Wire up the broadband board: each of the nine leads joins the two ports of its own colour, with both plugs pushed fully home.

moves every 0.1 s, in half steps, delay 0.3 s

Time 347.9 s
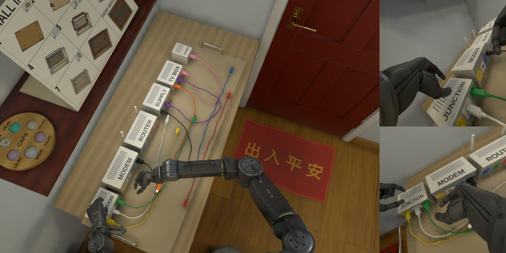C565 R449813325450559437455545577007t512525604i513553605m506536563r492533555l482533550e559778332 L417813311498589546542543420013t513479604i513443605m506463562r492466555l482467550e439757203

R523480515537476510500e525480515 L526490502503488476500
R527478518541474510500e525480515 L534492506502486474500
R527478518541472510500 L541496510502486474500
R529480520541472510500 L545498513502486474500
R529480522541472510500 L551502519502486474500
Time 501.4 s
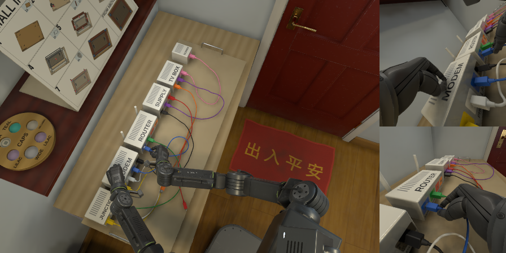C565 R461832374441573533545496589000t510534604i514545606m506537554r492534548l482534543e549798327 L429820348485587546525548416000t511462599i513450606m505463563r492466556l482467550e481776251

R492500502
Rr500501499 Lt508544505
Lt508543505
hold
L506530498
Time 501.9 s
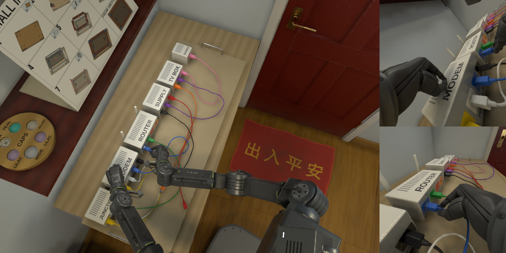C565 R461832374441573533545496589000t510534604i514545606m506538553r492535548l482535543e550799327 L428820348485588546526548416000t514462599i513450606m505463563r492466556l482467550e480776251

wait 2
R486502503 L506534498
R482504505 L506538498t506543505
R480504507
R476504507 L508540500t505544505
R474504508
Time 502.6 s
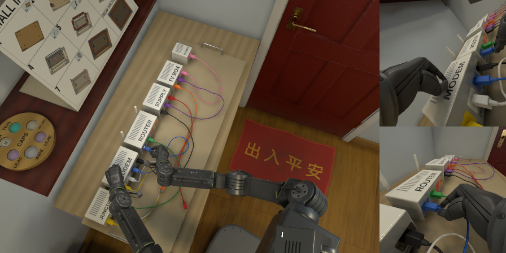C565 R461832374441573533545496589000t510534604i514545606m506538553r492536547l482535543e550799327 L428820348486587546526548416000t515462599i513450606m505463563r492466556l482467550e480776251

R473504510
L504538500t503535507i500503499
Lt500515506i501509497m500500499r500500499l500500499
R488500503 L504534500t500512505m500500497r500500498l500500498
R496500500 L504532500t500511505r500500497
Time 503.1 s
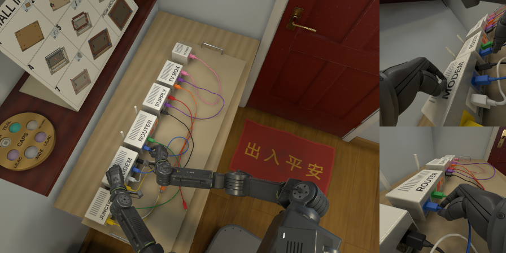C565 R460832375441573533545496589000t510535603i514546606m506538553r492536547l482535543e548797327 L428820348485587546526549416000t514461598i513450606m505463563r492466556l482467550e481776251

R498502500 Lm500500497l501500498
Lr500500498
hold
hold
hold
